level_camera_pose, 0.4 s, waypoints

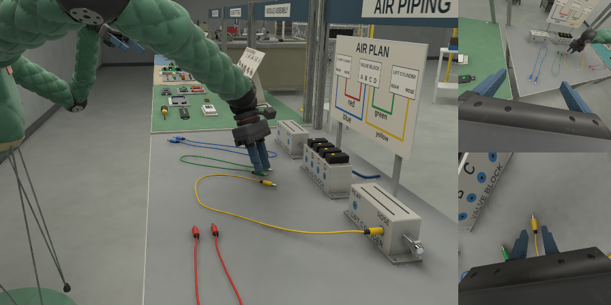R 88 381 1003, 29 93 -20, -56 0 -83, 28. L -352 115 1518, 79 53 -29, -26 -13 -96, 110. Camera 434, 0 32 95, 100 0 0
R522595501529593480444500417028 L412529630579553471474487404110

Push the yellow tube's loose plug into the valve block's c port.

R525604499529593479441500419028
